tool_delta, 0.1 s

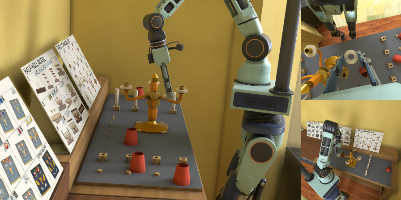R 99 395 1639, 29 96 0, 2 0 -100, 49. Base. Camera 1418, 2 26 97, 100 -6 0

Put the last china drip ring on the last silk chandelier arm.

R495488473500501501490 B500500500
